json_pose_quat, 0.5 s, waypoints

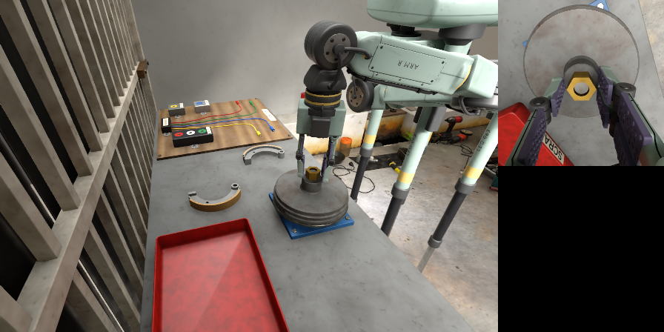R 512 381 109, 0 0 -100, -97 25 0, 37. Base. Camera 665 833 427, -3 -83 -55, -100 5 -3
{"arm": {"position": [0.512, 0.381, 0.109], "rotation": [0.000, 0.611, -0.792, -0.001], "gripper": 0.037}, "base": [0.000, 0.000, 0.000]}

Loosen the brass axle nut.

{"arm": {"position": [0.512, 0.380, 0.109], "rotation": [0.000, 0.406, -0.914, 0.000], "gripper": 0.000}}
